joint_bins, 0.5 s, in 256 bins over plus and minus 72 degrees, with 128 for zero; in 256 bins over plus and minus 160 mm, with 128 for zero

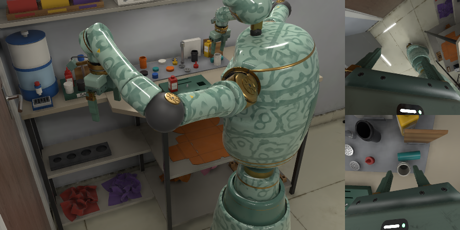R joints 69 96 -73 97 110 -84 -123, 374 -600 92, 13 -9 -99, -51 -86 1, 55. L joints 143 70 -111 101 162 -139 84, 412 410 324, 0 0 -100, 0 -100 0, 110. Torso joints 326. Base. Camera -135 1150 889, 34 -76 -56, -92 -39 -3

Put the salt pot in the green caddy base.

128 128 128 128 128 128 127 128 128 128 128 128 128 128 128 255 128 128 128 128
